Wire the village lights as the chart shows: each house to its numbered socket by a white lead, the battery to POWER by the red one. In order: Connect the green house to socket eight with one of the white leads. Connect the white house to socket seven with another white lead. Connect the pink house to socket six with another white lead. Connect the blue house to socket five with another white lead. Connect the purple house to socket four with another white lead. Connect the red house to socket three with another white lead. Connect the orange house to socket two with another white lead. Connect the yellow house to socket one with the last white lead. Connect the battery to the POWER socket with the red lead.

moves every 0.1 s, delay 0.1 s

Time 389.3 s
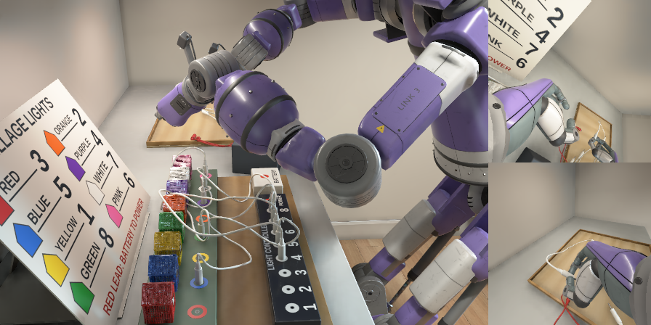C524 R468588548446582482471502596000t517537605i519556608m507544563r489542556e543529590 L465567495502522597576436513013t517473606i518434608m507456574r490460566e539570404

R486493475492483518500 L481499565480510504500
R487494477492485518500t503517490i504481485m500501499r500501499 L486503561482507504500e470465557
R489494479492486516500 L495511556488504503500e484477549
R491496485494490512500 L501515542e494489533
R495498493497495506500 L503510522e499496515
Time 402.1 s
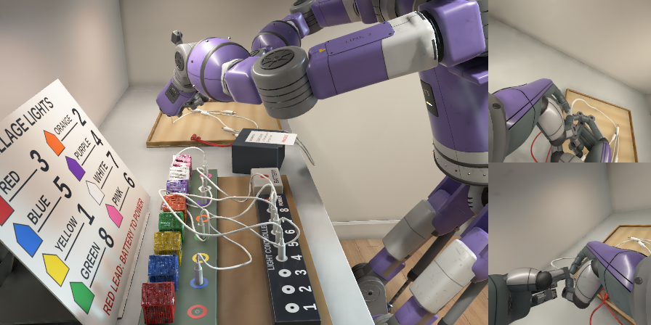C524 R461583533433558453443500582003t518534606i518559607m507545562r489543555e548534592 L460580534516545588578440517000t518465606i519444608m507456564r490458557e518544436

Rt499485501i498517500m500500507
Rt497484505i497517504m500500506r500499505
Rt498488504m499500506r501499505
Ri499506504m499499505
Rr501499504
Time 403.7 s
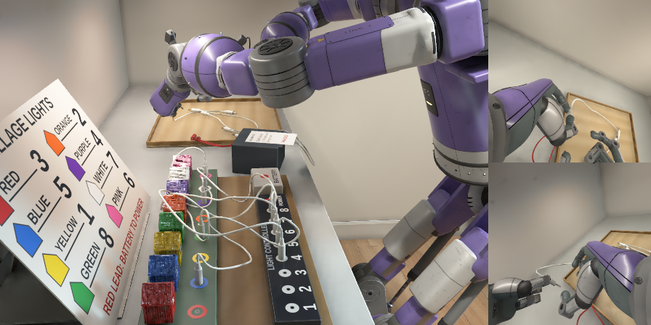C524 R468578541433561458448501585035t515512611i515582612m506544574r490540566e555529597 L456579532516546587578440517001t518466607i519444608m507455563r490458556e516539436

R516507551509524480500 L496492501493501513500
R515509551508524479500 L500492505492501513500
R515511553507525478500 L501492506492501513500
R515511554505525477500 L502491506491502514500
R514511554502525477500 L502493504491502514500
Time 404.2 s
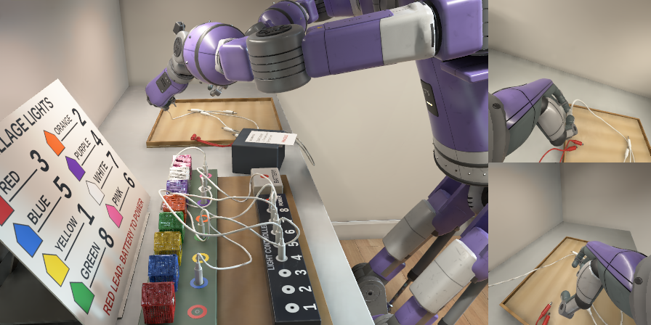C524 R478583569449586494486499599035t515512611i515582612m506544574r490540566e557526598 L454576532507559581589460522001t518466607i519444608m507455563r490458556e515534436

R514511557500525477500 L501492505492501514500
R514511557498524478500 L501493505492501513500
R515511560494524479500e492496497 L502493505492502512500
R515514556492523482500 L502494505492502512500e501500504
R513522541494517487500 L501494504494501510500e501502505
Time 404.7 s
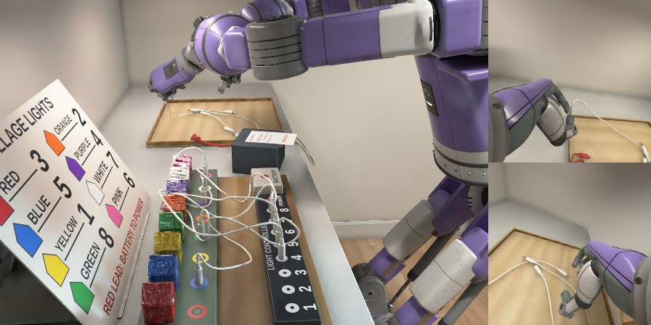C524 R488590601490599504533500594035t515512611i515582612m506544574r490540566e553525597 L454573534492571570597488523001t519466607i519445608m507455563r490458556e515530439

R510531523497509492500 L501496503495500508500
R505523509499503497500 L500497501497500505500
hold
R500500500
hold
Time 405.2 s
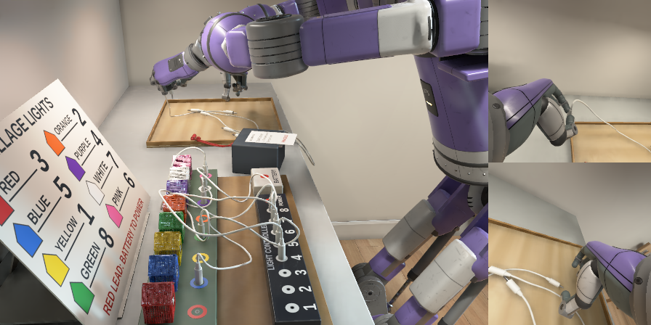C524 R491599610500600500544500590035t515512611i515582612m506544574r490540566e551527595 L454571535485574565597500522001t519466607i519445608m507455563r490458556e515530440

hold
R500504500t501503496i501497496
R500508501t501509496i501492496
R499511501t502512496i502488496
R499512501500499500500t501511499i501489499
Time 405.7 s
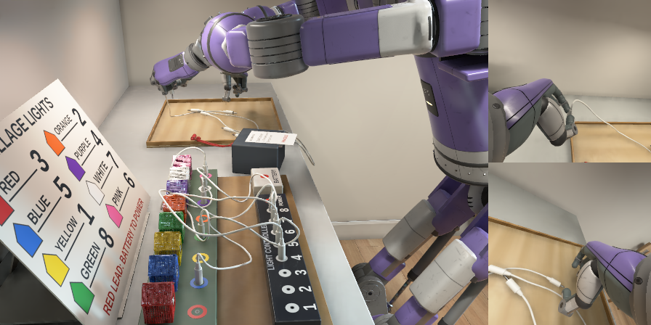C524 R491601610500600500544500590027t516517607i516576608m506544574r490540566e551528595 L454571535485574565597499522001t519466607i519445608m507455563r490458556e515530440

R499512501t501510499i501490499
R500512501i501495500
R499512501500499500500i501496500
R499512501t500496500i501497499 Lt501479486r500499500
R499512501t500501498i501490496m500500498r500500498
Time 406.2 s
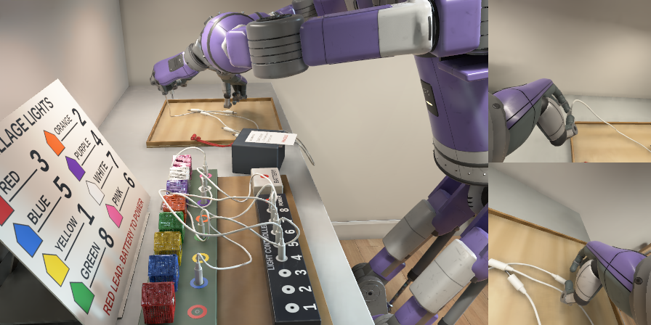C524 R491608611500600500543500590009t517530606i518565608m506544574r490540566e549530594 L454571535485574565597499522001t519466607i519445608m507455563r490458556e515530440

R500511501t500500501i500499500m500500501r500500501
R500509500t500503500m500500501r500500501
R500509500t500506499i500498500m501500500r500500499
R500508500t500501500i499502501m500500501r500500501
R500507500r500500501
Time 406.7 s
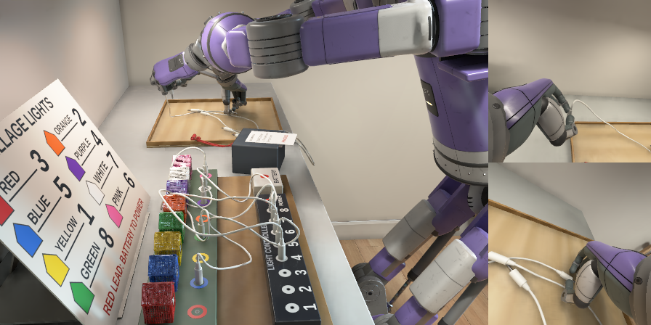C524 R491613611500600500543500590005t517532606i518561607m506543574r490540565e548533593 L454571535485574565597499522001t518466607i519444608m507455563r490457556e515530440

Rm500500501r500500501
Ri500501500
hold
Rt500498501
Ri500501501
hold
Rt500501501i500498501
Rt500504500i500495500
Rt500504500
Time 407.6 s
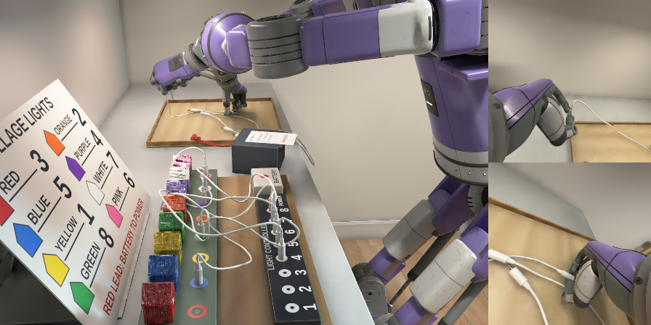C524 R491614611500600500543500590007t517531606i518563608m506543575r490540566e548533592 L454571535485574565597499522001t518466607i519444608m507455563r490457556e515530440

Rt500504500i500495500
Rt500503500i500495500
hold
Rt501502498i501496498
Rt501511493i502489493m500500497r500500497
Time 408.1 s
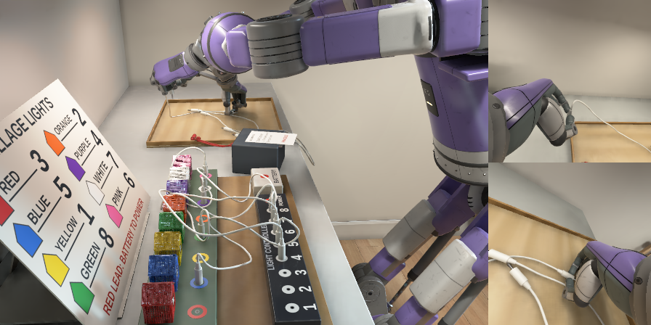C524 R491614611500600500543500590001t517534607i518557608m507543574r490540566e548533592 L454571535485574565597499522001t518466607i519444608m507455563r490457556e515530440

Rt503519489i504482488
Rt503520488i504481487m500500497r500500497
Rm500500497r500500497
Rm500500497r500500497
R500501500t502519489m500500497
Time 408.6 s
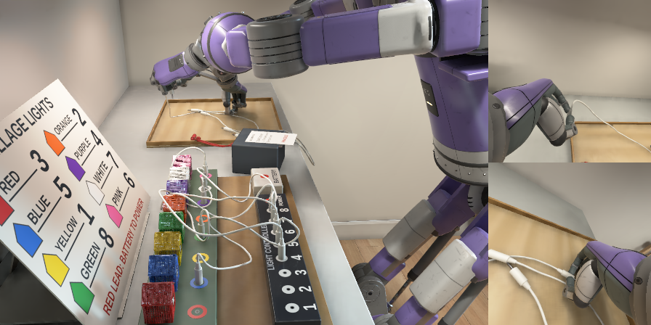C524 R491614611500600500543500590000t518536605i519555607m507543571r490540563e548533592 L454571535485574565597499522001t518466607i519444608m507455563r490457556e515530440

Ri504481487m500500497r500500497
hold
Rt503519488m500500497r500501497
R499500501500499500500
R493492502501498501500m500500497r500501498
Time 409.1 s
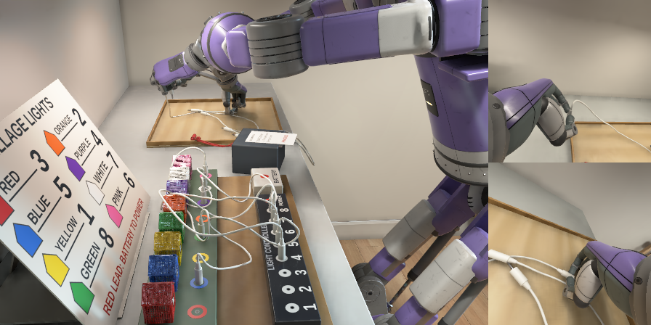C524 R491614611500600500543500590000t518537605i519556608m507543567r490541558e548533592 L454571535485574565597499522001t518466607i519444608m507455563r490457556e515530440

R484482505502495503500
R468474509503491507500
R454470513504487510500t503520488i505480486m500501499r500502499 Lt500479486i505520484
R447467512505485511500
R447465508506485511500e485490492
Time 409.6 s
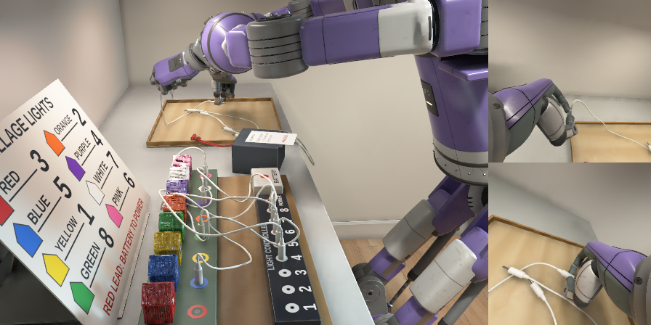C524 R476603615490599504529499596000t518537605i519555608m507544563r490543556e544531591 L454571535485574565597499522001t518466607i519444608m507455563r490457556e515530440

R448462505507486511500
R449462504507486511500
R454466504506487510500
R461472503505489508500
R476483501504493505500
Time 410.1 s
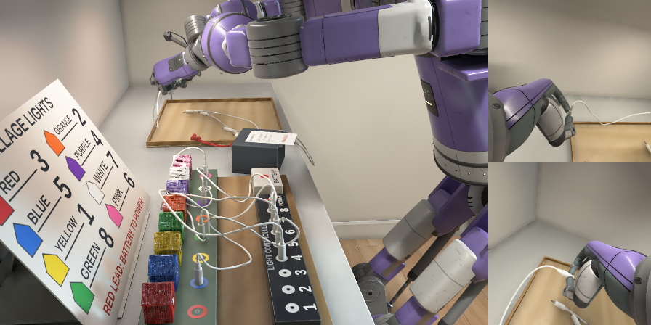C524 R452586618472596509507493599000t518537606i519555608m507544563r490543556e538527586 L454571535485574565597499522000t516465606i518444609m507455563r490457556e515530440

R490493500502497503500
R499499501
hold
hold
Lt504480488i505521483
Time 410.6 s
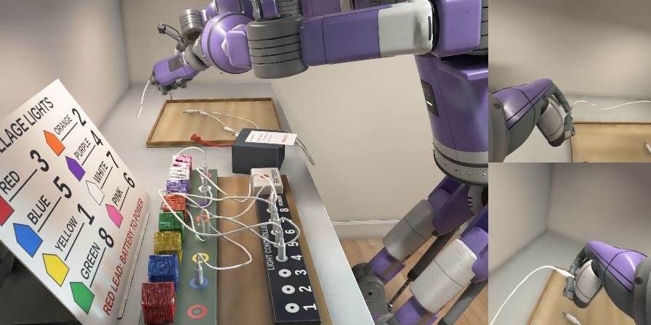C524 R446581619467594510502490599000t518537606i519555608m507544563r490543556e536527585 L454571535485574565597499522000t515465606i518444609m507455563r490457556e515530440

hold
hold
hold
hold
hold
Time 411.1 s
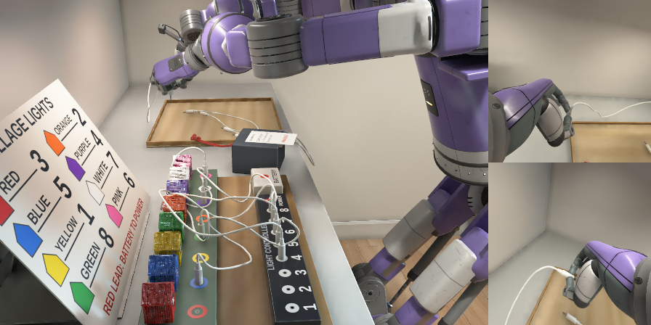C524 R445582619467594510502490599000t518537606i519555608m507544563r490543556e536527585 L454571535485574565597499522000t514464606i519444609m507455563r490457556e515530440

hold
hold
hold
Lt506481489i505521482
hold
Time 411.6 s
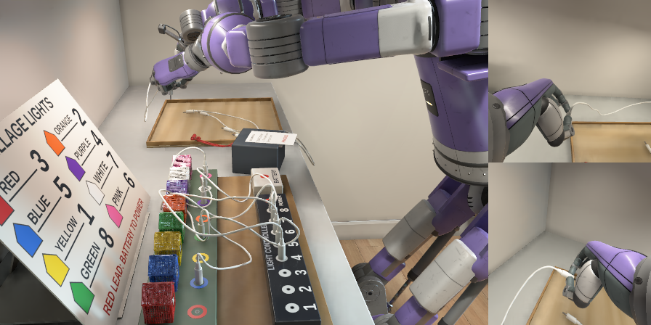C524 R445582619467594510502490599000t518537606i519555608m507544563r490543556e536527585 L454571535485574565597499522000t514464606i519444609m507455563r490457556e515530440

hold
hold
hold
hold
hold
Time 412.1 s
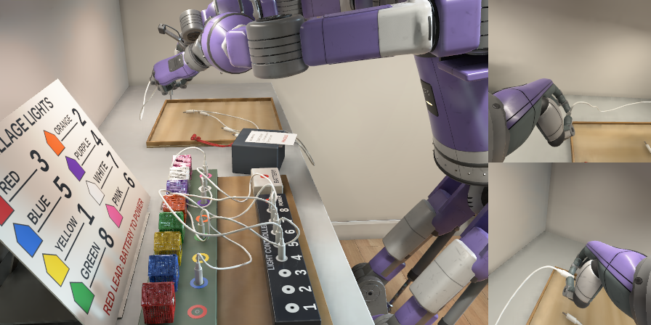C524 R445582619467594510502490599000t518537606i519555608m507544563r490543556e536527585 L454571535485574565597499522000t514465606i519444609m507455563r490457556e515530440

hold
R504489485498497501500 L507492484504497496500
R509477469496494502500 L514484468509494492500
R513466457494491503500e523484519 L519477453513491489500t507481489e499498444
R514463452494490503500e522483517 L522476447514489488500e504498440
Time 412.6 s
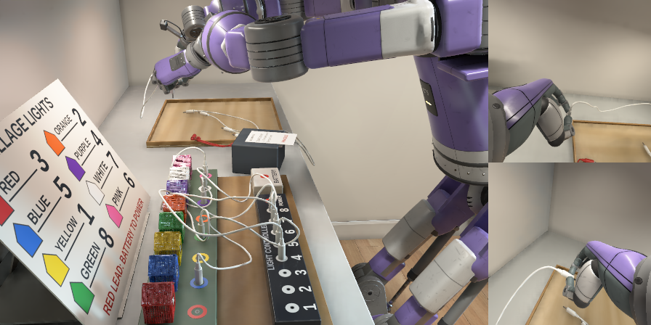C524 R448576610465593505496493600000t518537606i519555608m507544563r490543556e542523590 L458567527487570570596491527000t514465606i519444609m507455563r490457556e514530426

R515463449494489503500 L522476443513488488500e509499438
R515465447495489503500 L521478442512488489500e513499441
R515467446497489503500 L518480442510487491500e517498445
R516469444498489503500 L517482440509486492500e521497447
R516472443498489504500 L516486439508486493500t501478487i504519485e525497449
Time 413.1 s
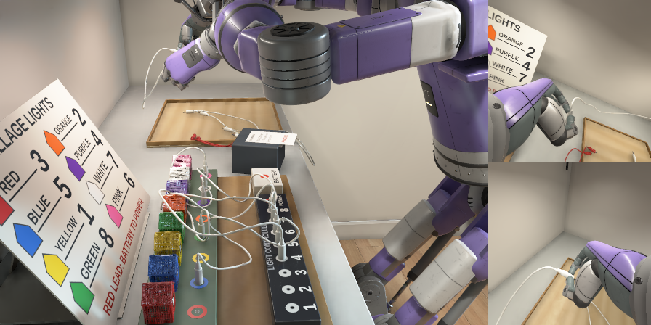C524 R455558583459591491478499597000t518537606i519555608m507544563r490543556e549517595 L468555498481556580584467543001t520466607i519445608m507455563r490457556e521529397

R516475442498489504500 L515490438506486493500e528497450
R516478441498489504500 L514493438504486495500e530497455
R517481440497489505500 L513496438503486496500e534496457
R518485438497488505500 L512499436502485496500e537495459
R517487438497488505500 L511501437500486497500e539494463
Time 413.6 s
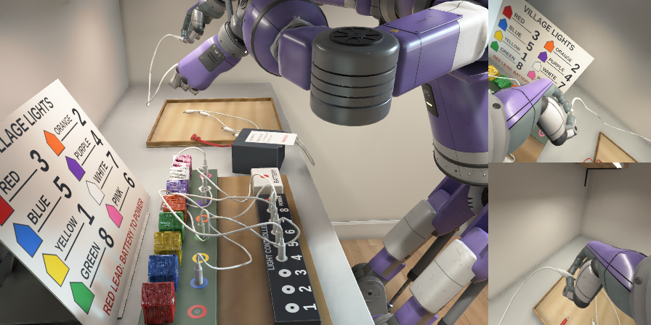C524 R463546553454587480460500591000t518537606i519555608m507544563r490543556e546515593 L475550466465551579568456559001t520466607i519445608m507455563r490457556e538527374

R517492438497489505500 L510504437498486497500e540495467
R516495437496489505500 L509505437497486498500e541494471
R516500437496489505500 L508508437496487498500e542495474
R514503438496490505500 L508509439495488499500e541494478
R513507437496490505500 L507511439494488500500e541493481
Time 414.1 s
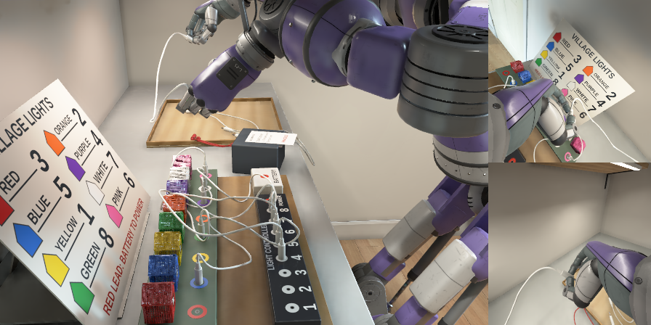C524 R471543524452581468444500583000t518537606i519555608m507544563r490543556e537514587 L479553437451555567551456574001t520466607i519445608m507455563r490457556e555525361

R511511438495490505500 L506514441493488500500
R511514438495490505500 L506517441492488500500
R511518439495491505500e471514460 L506520441490489500500
R514522442495491505500e475515460 L505522442489490501500
R518525444494491505500e479519460 L504524443489491501500
